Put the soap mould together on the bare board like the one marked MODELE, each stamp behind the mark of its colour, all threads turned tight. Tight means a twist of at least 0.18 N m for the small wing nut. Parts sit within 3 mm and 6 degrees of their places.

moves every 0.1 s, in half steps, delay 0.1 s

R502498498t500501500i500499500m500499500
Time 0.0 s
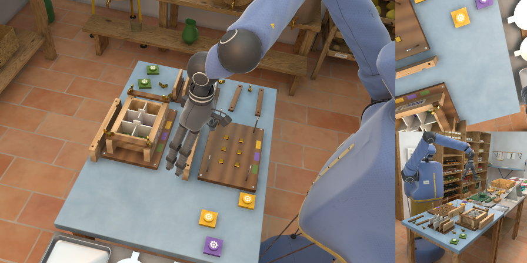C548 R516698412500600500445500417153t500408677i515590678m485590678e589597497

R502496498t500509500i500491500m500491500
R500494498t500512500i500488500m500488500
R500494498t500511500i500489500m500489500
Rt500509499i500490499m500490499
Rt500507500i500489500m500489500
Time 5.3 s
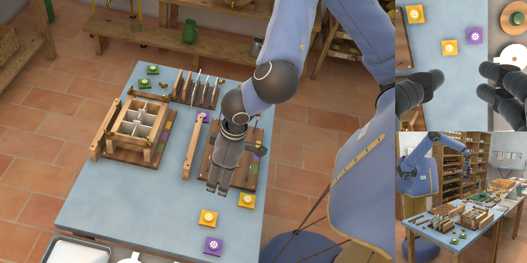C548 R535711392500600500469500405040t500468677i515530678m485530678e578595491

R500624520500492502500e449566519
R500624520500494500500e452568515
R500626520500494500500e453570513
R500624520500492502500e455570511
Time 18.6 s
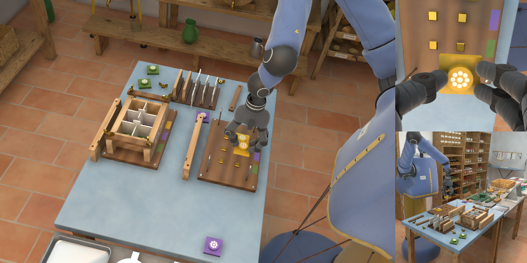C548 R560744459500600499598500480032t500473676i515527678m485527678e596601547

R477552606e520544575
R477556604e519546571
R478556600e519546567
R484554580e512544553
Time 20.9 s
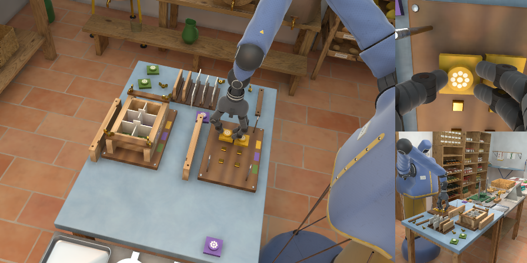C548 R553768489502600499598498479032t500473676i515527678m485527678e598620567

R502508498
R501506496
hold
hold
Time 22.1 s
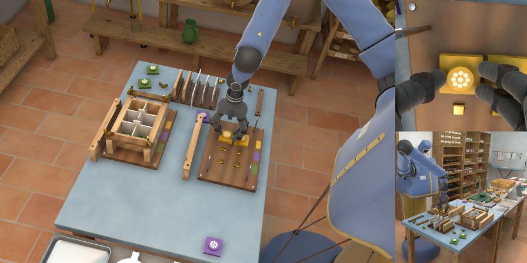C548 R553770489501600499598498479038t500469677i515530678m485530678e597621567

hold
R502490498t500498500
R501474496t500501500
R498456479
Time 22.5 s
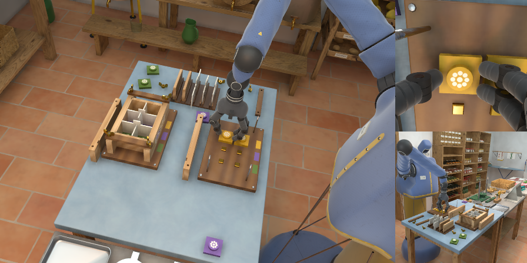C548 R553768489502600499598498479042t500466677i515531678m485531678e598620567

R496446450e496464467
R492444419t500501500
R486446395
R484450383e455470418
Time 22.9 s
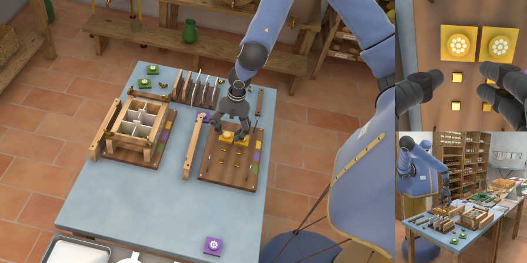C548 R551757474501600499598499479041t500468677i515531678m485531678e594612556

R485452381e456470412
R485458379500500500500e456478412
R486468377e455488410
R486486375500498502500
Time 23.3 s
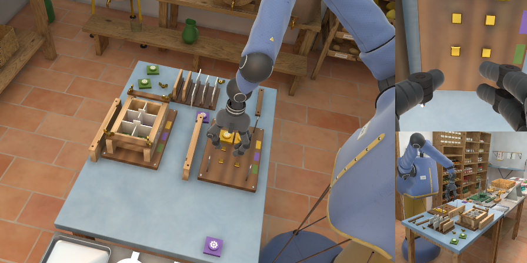C548 R548749450501600500598499479041t500468677i515531678m485531678e585606536

R484504373
R484522375e439526398
R486532377e441530397
R486534377e445536395
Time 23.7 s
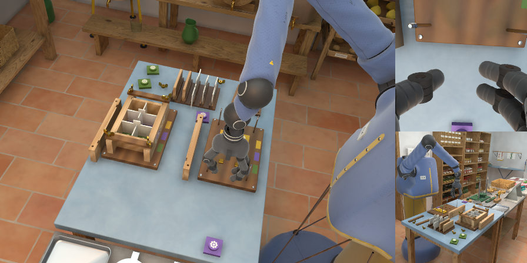C548 R544753424501600500598499480041t500468677i515531678m485531678e572609513

R486536377500500502500e448540394
R485538379e454542393
R486538377e460542392
R486536383e467542398
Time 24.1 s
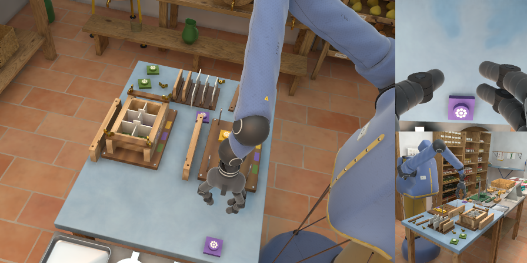C548 R541761398501600501598499480041t500468677i515531678m485531678e563617489

R488532394e474540407
R490524416e482532427
R493518442
R496510469
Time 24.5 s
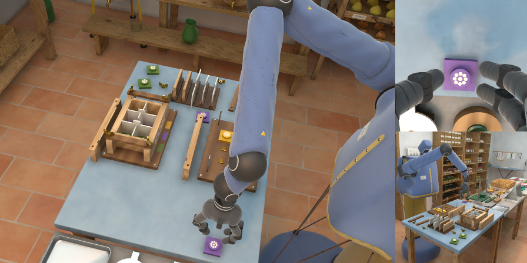C548 R539767380501600501598499480041t500468677i515531678m485531678e559623472

R500502488
hold
hold
R502498500500500502500
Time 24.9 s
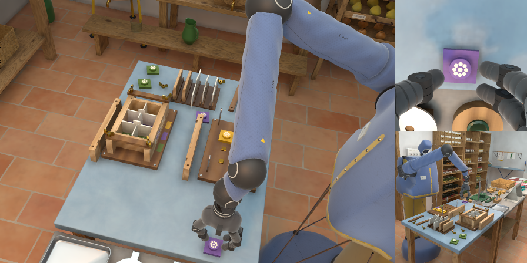C548 R539767378500600500598500480041t500468677i515531678m485531678e558624471

R500498500
hold
hold
hold
R504498503
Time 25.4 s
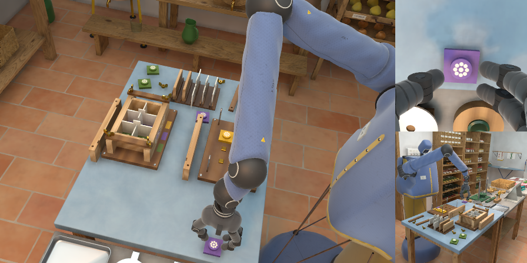C548 R538767378500600500598500480041t500468677i515531678m485531678e558624471

hold
hold
hold
R502516498
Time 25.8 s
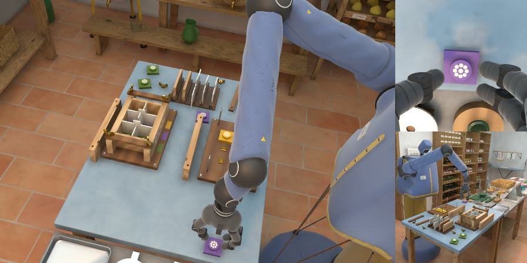C548 R538767379500600500598500480041t500468677i515531678m485531678e558624471

R500534498
R500540498
R500532500
R502516500
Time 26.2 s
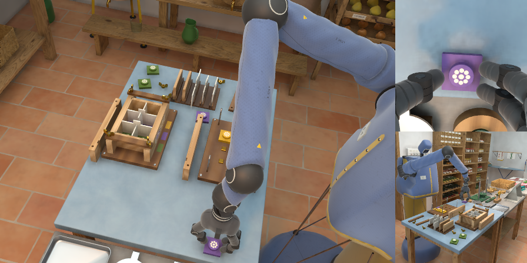C548 R538775378500600500598500480041t500468677i515531678m485531678e556629470

hold
R502498498
hold
hold
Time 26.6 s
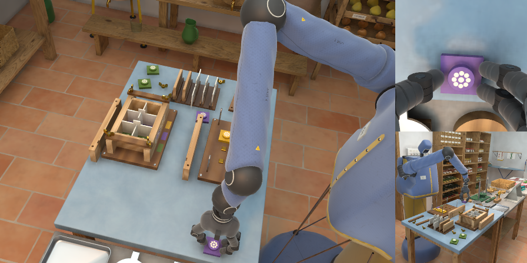C548 R538775378500600500598500480041t500468677i515531678m485531678e556630470

hold
Rt500505500i500495500m500495500
hold
Rt500505500i500495500
R502498500t500501500i500494500m500495500
Rm500500499
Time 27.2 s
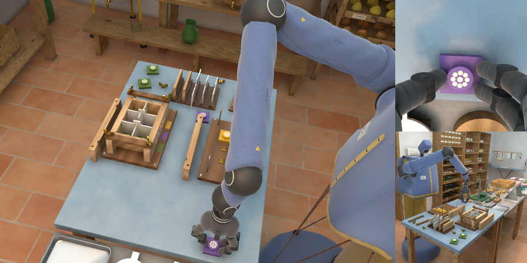C548 R538775378500600500598500480033t500471677i515526679m485527678e556630470

Rt500502500i500499500m500499500
Rt500506498i500498498m500498499
Rt500509498i500495498m500495499
Rt500509497i500494498m500494498
Ri500493498m500493498
R504490503
R505474507
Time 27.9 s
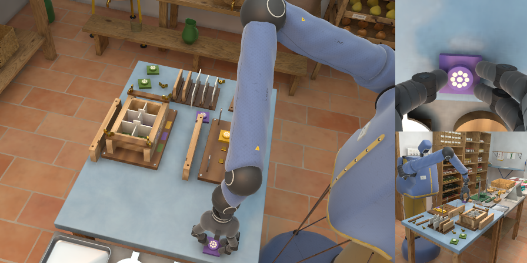C548 R538775379500600500598500480032t500473676i515527678m485527678e556629470

R509456528e514466531
R519448561e520454563
R528446593e524452594
R533450612e529456612
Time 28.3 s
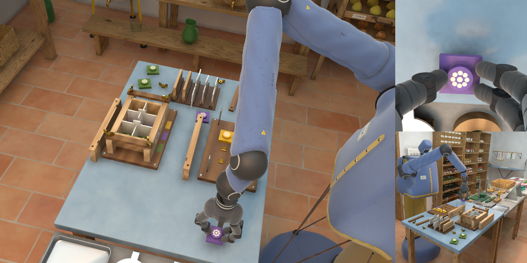C548 R542764393499600500598501480032t500473676i515527678m485527678e560621482

R536452619e536456617
R538452620e542458618
R536452619e548458618
R536452619e556462617
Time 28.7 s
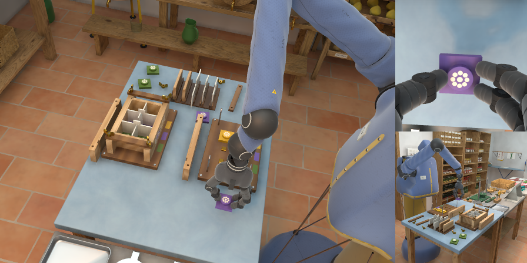C548 R548755415499600499598501480032t500473676i515527678m485527678e569611507

R536454619e563464616
R537458622e569468616
R535472621e567480613
R535496621e560498608
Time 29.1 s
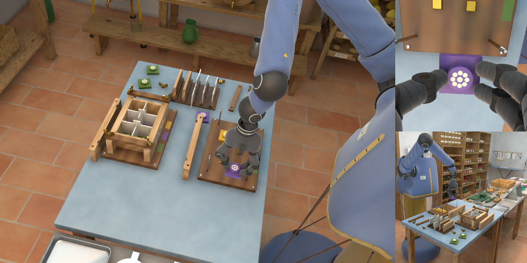C548 R556747440499600499598501480032t500473676i515527678m485527678e583604531

R536524619e547516603
R535546613e536532597
R530560598e525542582
R523562578e514544564
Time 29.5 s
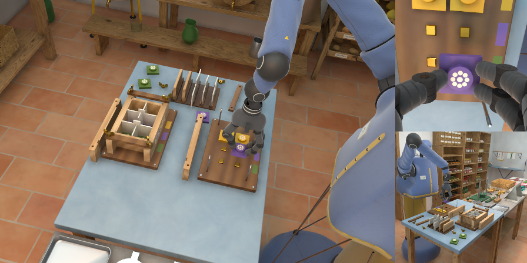C548 R562756464500600499598500480032t500473676i515527678m485527678e592610552

R517552550e502540541
R510540522e490532518
R503524505
hold
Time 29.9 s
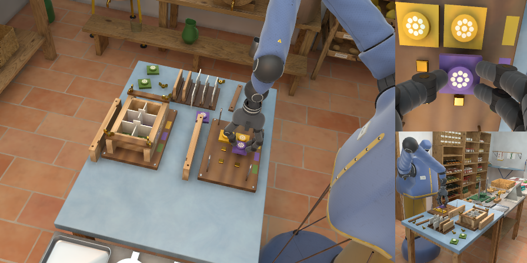C548 R564765472500600500598500480032t500473676i515527678m485527678e591616557

R500500498
R502498498
hold
hold
hold
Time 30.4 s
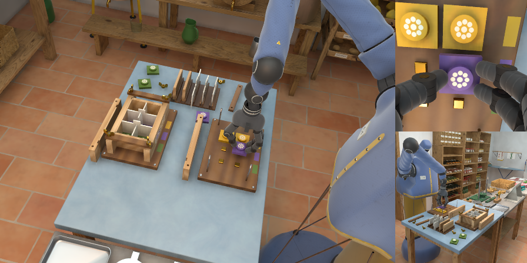C548 R564766472500600500598500480032t500473676i515527678m485527678e591616557

R499496494
hold
hold
hold
R503506496
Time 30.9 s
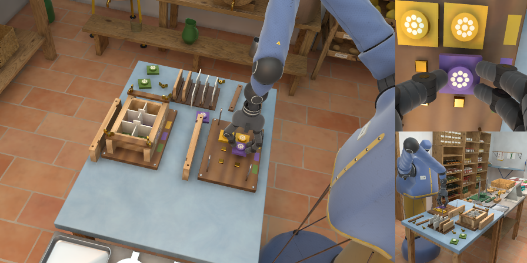C548 R564765471500600500598500480032t500473676i515527678m485527678e590616556

R505512497500502500500
R505516497
R502514498
R502512498
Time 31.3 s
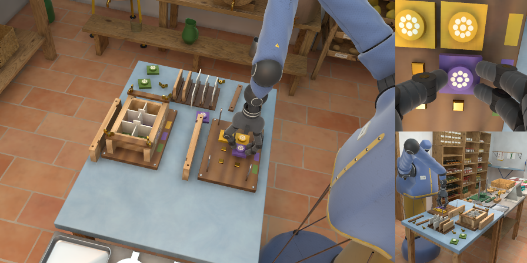C548 R565769471500600500598500479032t500473676i515527678m485527678e589619556

R502510498
hold
hold
R501500496500500500500
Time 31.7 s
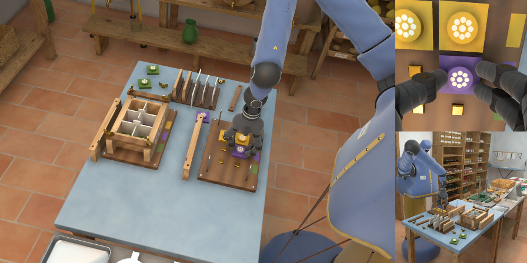C548 R565770471500600500598500479032t500472676i515527678m485527678e588620556

hold
Rt500506499i500495499m500494499
R500500498500500500500t500502500i500498500m500498500
Rt500499500i500501500m500501500
Rt500498500i500502500m500502500
Rt500497500i500503500m500503500
Ri500503500m500503500
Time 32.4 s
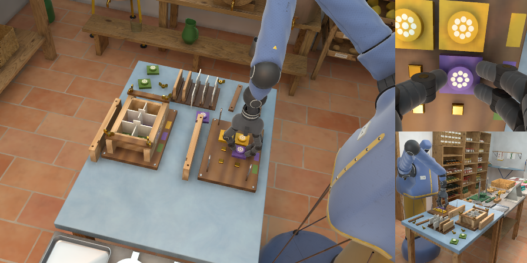C548 R565770471500600500598500479034t500471676i515527678m485528678e588620556

Ri500503500m500503500
Rt500498500
R500496498m500501500
R500482498t500497500
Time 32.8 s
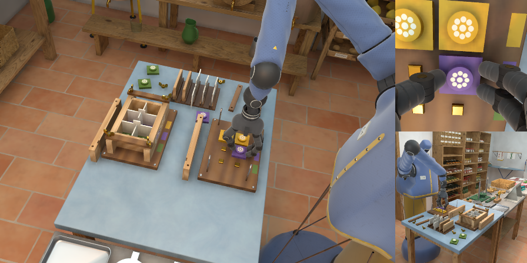C548 R565770471500600500598500479039t500469676i515530678m485531678e588620556

R498464502t500498500m500499500e523476507
R480450518500498500500t500499500e539468518
R458442539500494500500e551470530
R435442559500492500500e554476537
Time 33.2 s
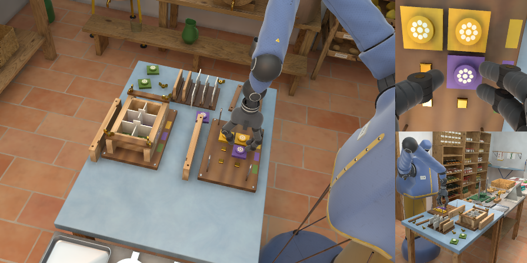C548 R560761475500600500598500481041t500468676i515531678m485530678e595614559

R423444572500490500500e552480537
R417446577500490500500e543484529
R415448577502490500500m500501500e535486521
R413452577502490500500e524490513
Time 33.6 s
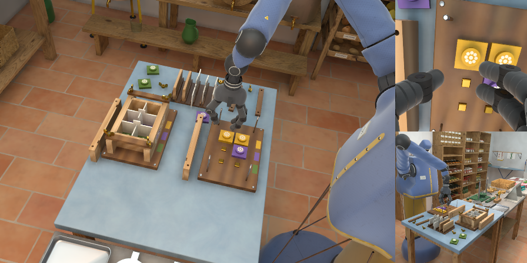C548 R543750492500600499599499488040t500468676i515531678m485530678e605610566

R413460579502490500500e514502513
R412468583502488502500e501528525
R412480585502488502500e493534523
R408488586502490502500e483536515
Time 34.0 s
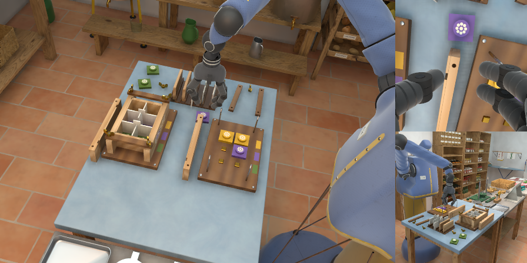C548 R525743509501600499600499496041t500468676i515531678m485531678e606613570

R408492584502490500500e473546511
R410502582504488501500
R410514582504488503500
R411528578504490503500e456554497
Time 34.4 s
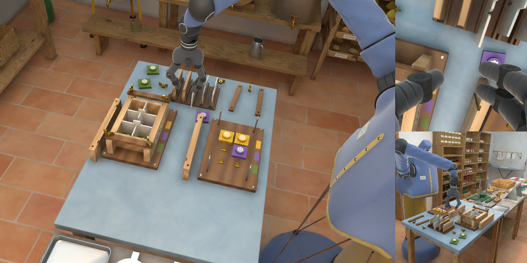C548 R505744527501600499600499504041t500468676i515531678m485531678e600620570

R415540579502490502500e451568501
R417552579502490502500
R416554575504490503500
R417556571504490503500e440578482
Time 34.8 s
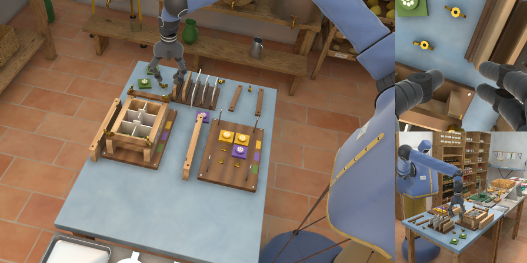C548 R487754545501600499599499512041t500468676i515531678m485531678e590632567

R419556572503490505500e440584482
R427554569501490504500
R435546561504492503500e444566464
R451532541504494503500e454568475
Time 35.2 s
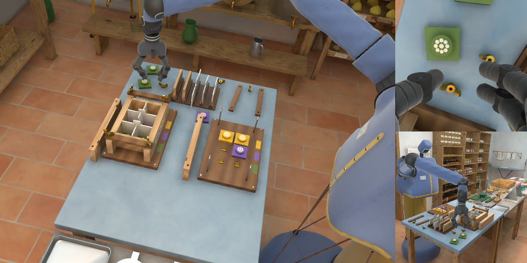C548 R470765561501600499598499519041t500468676i515531678m485531678e579646562

R469520524
R486510511
hold
hold
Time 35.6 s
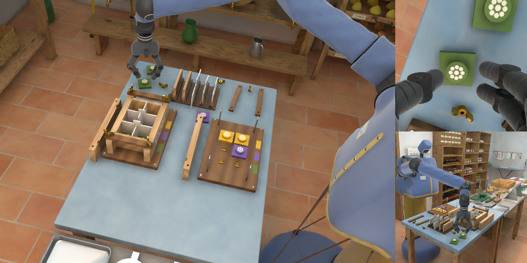C548 R467768563500600500598500520041t500468676i515531678m485531678e575652560

hold
R498514491
R494528489
R494534491
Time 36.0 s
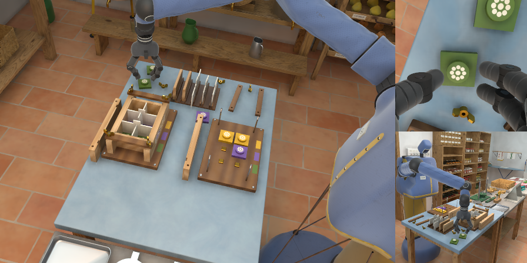C548 R466771562500600500598500520041t500468676i515531678m485531678e574654560

R497528495
R503516496
hold
hold
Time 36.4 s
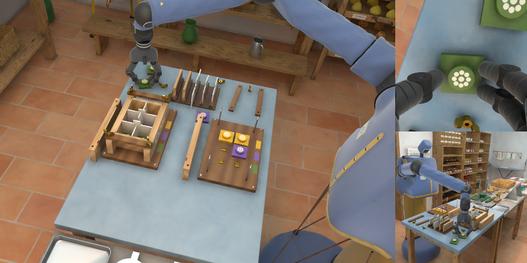C548 R466775562500600500598500520041t500468676i515530678m485531678e573656560

hold
Rt500504500i500496500m500496500
Rm500495500
Rt500504500i500495500
Rt500505500i500495500m500495500
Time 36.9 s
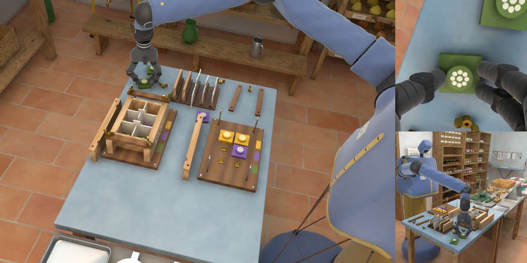C548 R466775562500600500598500520034t500471677i515527678m485527678e573656560

Rt500499500i500495500m500495500
Rt500499500i500500501m500499500
Rt500503499i500498499m500498499
Rt500508498i500497498m500496498
R500496498t500510497i500494498m500494498
R503482496
R508462489t500508498
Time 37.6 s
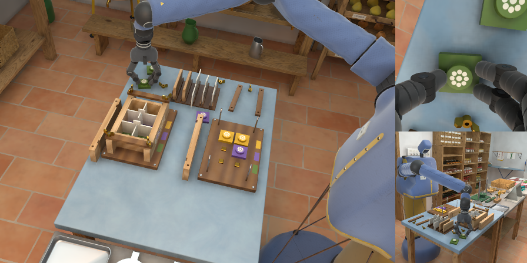C548 R466774562500600500598500520032t500472676i515526678m485526678e574656560

R525438468502502500500i500494498
R543424445500506500500
R557414428500508500500
R564414423500508500500
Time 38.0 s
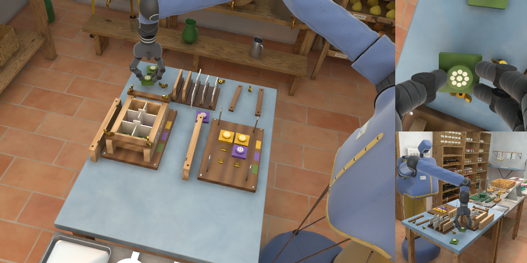C548 R473760553499600501599501516032t500472676i515526678m485526678e581645565

R564416415498508498500
R566418413498510498500e533450509
R567426409498510498500e531434496
R574436405498510498500e532432492
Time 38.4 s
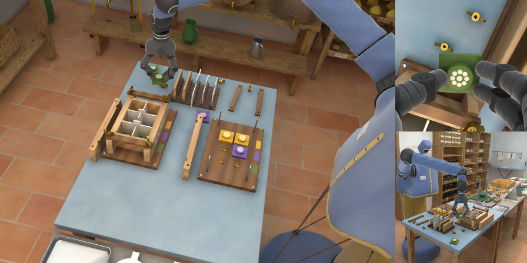C548 R487744535498600501599502510032t500472676i515526678m485526678e591632568

R579454399498512498500e525458499
R582476396496512497500e519484508
R582498396496512497500
R582512394498512498500
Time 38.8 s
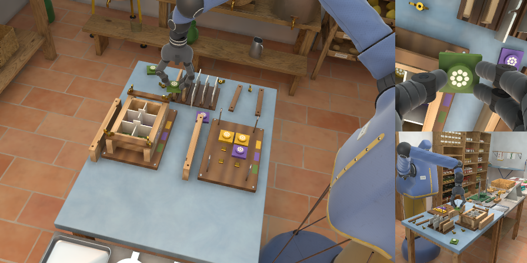C548 R506739512498600501600502500032t500472676i515526678m485526678e596625569

R580524394499512496500
R580532395499512496500e484518497
R580540395498512498500e479520492
R579542397498510498500e474522489
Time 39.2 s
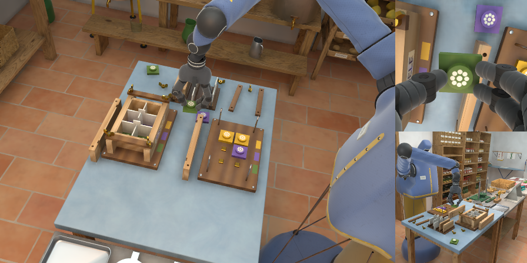C548 R522746491499600501600501492032t500472676i515526678m485526678e594627568

R579542397496510497500e469526484
R577542399498512498500e463526479
R577544397498512500500e457528471
R577544399498512500500e454530466
